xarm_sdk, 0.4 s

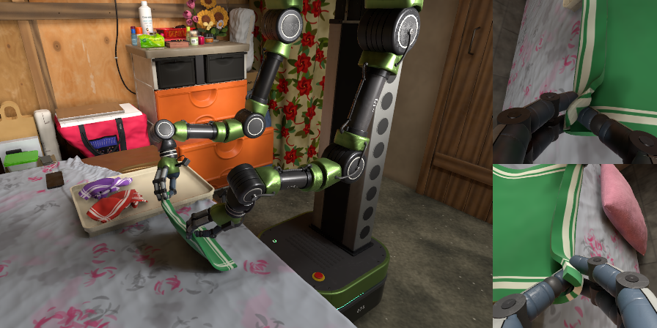R 628 -130 644, 51 71 -49, 59 12 80, 0, tips 0 -7 145, 12 3 147, -12 3 146. L 636 91 638, 63 -56 -54, -64 2 -77, 0, tips 0 8 143, 12 -5 146, -12 -4 146. Base. Camera 947 809 1192, -51 -75 -41, -82 57 0
right.set_servo_cartesian([628.0, -130.5, 644.5, 121.3, -20.7, 132.1])
right.set_gripper_position(0)
right.move_thumb(0.0, -6.9, 145.4)
right.move_index(11.5, 3.3, 146.8)
right.move_middle(-11.5, 3.3, 145.9)
left.set_servo_cartesian([636.2, 91.1, 638.2, -125.3, -20.2, -118.1])
left.set_gripper_position(0)
left.move_thumb(0.0, 8.2, 143.3)
left.move_index(11.5, -4.8, 146.3)
left.move_middle(-11.5, -3.8, 146.4)
base.move(0.0, 0.0, 0.0)

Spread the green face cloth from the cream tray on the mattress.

right.set_servo_cartesian([672.5, -132.2, 622.4, 123.9, -22.0, 130.7])
right.move_thumb(0.0, 22.0, 127.2)
right.move_index(11.5, -19.9, 133.7)
right.move_middle(-11.5, -17.0, 134.3)
left.set_servo_cartesian([681.2, 89.2, 616.3, -127.6, -21.3, -117.4])
left.move_thumb(0.0, -16.0, 128.9)
left.move_index(11.5, 16.6, 134.1)
left.move_middle(-11.5, 17.4, 133.9)
base.move(0.0, -0.1, 0.0)
